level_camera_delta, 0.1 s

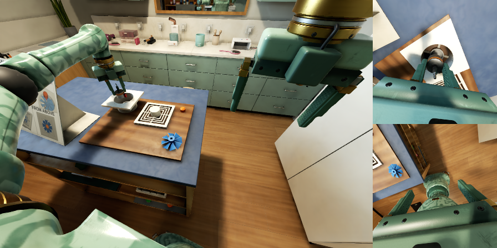R 154 154 178, 0 100 0, 94 0 -35, 110. L -325 326 528, 1 100 0, 82 -1 58, 39. Base. Camera 1262, 0 73 69, 100 0 0

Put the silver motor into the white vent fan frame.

R500500500 L502503500500500500490 B500500500
